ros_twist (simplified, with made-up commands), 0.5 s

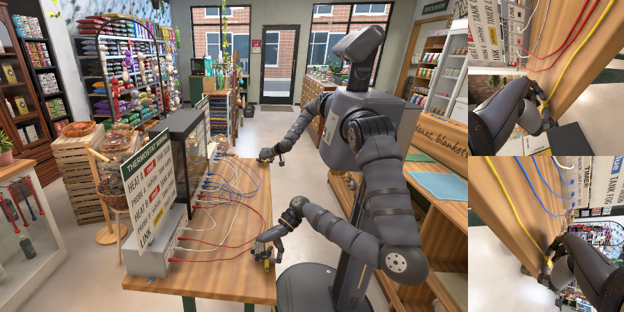R 344 -439 881, 0 -62 -78, 100 -1 1, 10, tips 17 30 106, 17 65 108, 6 43 74, -10 40 66, -21 39 60. L 344 337 880, 0 62 -78, -100 0 -1, 9, tips 17 -30 106, 18 -64 107, 7 -44 74, -10 -40 66, -21 -39 59. Base. Camera 388 901 1526, 10 -91 -41, -99 -11 0

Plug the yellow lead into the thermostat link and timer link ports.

right_twist: {linear: {x: 0.000, y: 0.000, z: 0.000}, angular: {x: 0.00, y: 0.00, z: 0.00}}
right_gripper: {position: 0.003}
right_thumb: {thumb_x: 0.001, thumb_y: 0.008, thumb_z: -0.005}
right_index: {index_x: 0.002, index_y: -0.012, index_z: -0.006}
right_middle: {middle_x: 0.000, middle_y: 0.000, middle_z: -0.002}
right_ring: {ring_x: 0.000, ring_y: 0.000, ring_z: 0.000}
right_little: {little_x: 0.000, little_y: 0.000, little_z: -0.002}
left_twist: {linear: {x: 0.000, y: 0.002, z: 0.000}, angular: {x: 0.00, y: 0.00, z: 0.00}}
left_gripper: {position: 0.001}
left_thumb: {thumb_x: 0.001, thumb_y: -0.003, thumb_z: 0.000}
left_index: {index_x: 0.002, index_y: 0.009, index_z: 0.000}
left_middle: {middle_x: 0.000, middle_y: 0.000, middle_z: 0.000}
left_ring: {ring_x: 0.000, ring_y: 0.000, ring_z: 0.000}
left_little: {little_x: 0.000, little_y: 0.000, little_z: 0.000}
cmd_vel: {linear: {x: 0.000, y: 0.000}, angular: {z: 0.000}}
